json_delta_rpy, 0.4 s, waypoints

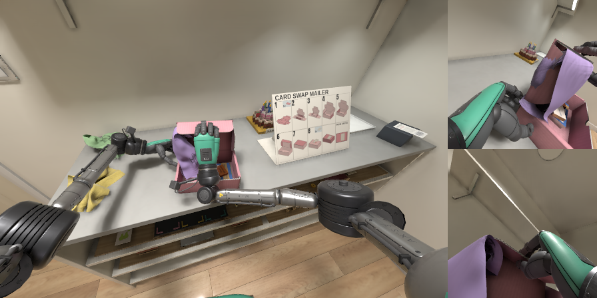R 594 20 206, 100 0 5, -5 1 100, 0, tips 15 40 124, 21 52 126, 5 52 124, -13 52 122, -27 52 108. L 607 120 53, -44 -72 -53, -85 52 0, 52, tips 15 -14 124, 21 -80 126, 4 -81 125, -13 -81 122, -28 -83 109. Base. Head -6 33. Camera 148 -9 492, 75 -8 -66, -10 -99 1

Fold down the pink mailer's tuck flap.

{"right": {"position": {"x": 0.0, "y": 0.0, "z": 15.0}, "rotation": {"roll": 0.2, "pitch": 16.1, "yaw": -0.8}, "thumb": {"thumb_x": -0.1, "thumb_y": -2.4, "thumb_z": -0.3}, "index": {"index_x": -0.2, "index_y": 2.7, "index_z": 0.2}, "middle": {"middle_x": 0.0, "middle_y": 2.7, "middle_z": 0.4}, "ring": {"ring_x": -0.1, "ring_y": 2.9, "ring_z": 0.3}, "little": {"little_x": 0.0, "little_y": 2.0, "little_z": 0.0}}, "left": {"position": {"x": 0.5, "y": -0.1, "z": -1.0}, "rotation": {"roll": -0.1, "pitch": 0.0, "yaw": 0.1}, "grip": 0.53, "thumb": {"thumb_x": 0.1, "thumb_y": 0.1, "thumb_z": 0.0}, "index": {"index_x": 0.9, "index_y": 2.9, "index_z": -0.2}, "middle": {"middle_x": 0.0, "middle_y": -0.1, "middle_z": 0.0}, "ring": {"ring_x": 0.0, "ring_y": 0.1, "ring_z": 0.0}, "little": {"little_x": -0.1, "little_y": -1.3, "little_z": -0.2}}, "base": {"forward": -0.1, "left": 0.4, "turn_left": 0.0}, "head": {"pan": 0.1, "tilt": 0.0}}
